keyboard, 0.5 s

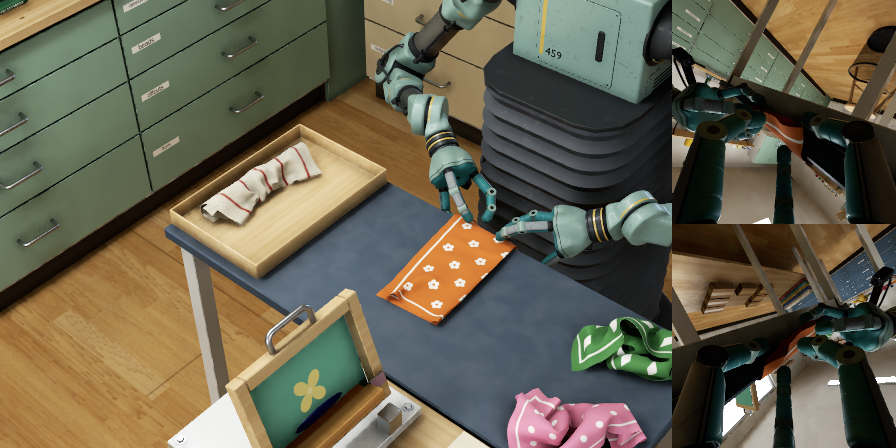R 189 1330 1501, 27 37 -89, 57 -80 -16, 36, tips 0 -27 146, 23 13 146, -22 12 146. L 251 1335 1442, -91 37 20, 21 80 -56, 46, tips 0 30 147, 27 -16 146, -27 -16 146. Base. Camera 1324, -3 66 75, 100 5 0

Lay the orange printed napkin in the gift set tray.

R> r6 w3 z2 thumb 0 -3 1 index 5 4 3 middle -6 4 3 L> d3 r7 w1 x28 thumb 0 -12 -3 index -11 6 -3 middle 11 7 -3
